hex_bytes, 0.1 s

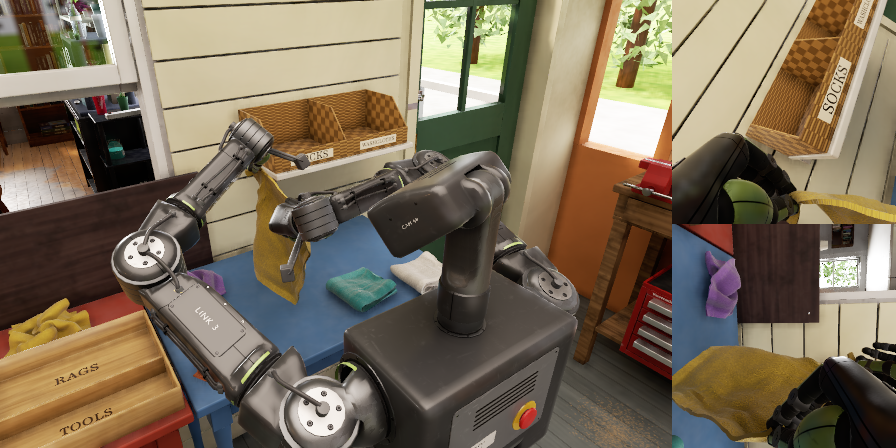R -82 475 852, 28 68 68, -87 -12 48, 0, tips 15 42 125, 21 50 125, 5 50 126, -12 47 122, -28 49 109. L -191 369 986, -34 82 47, -18 43 -88, 0, tips 16 -47 124, 20 -61 126, 6 -46 125, -13 -47 122, -28 -49 110. Base. Camera 1536, -1 46 89, 100 2 0

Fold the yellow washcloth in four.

7DB7FD7C57D3896856FFF80080080080080080080080080080080080080080080080C80182382E8218A9FF2800800800800800800800800800800800800800800800800800800
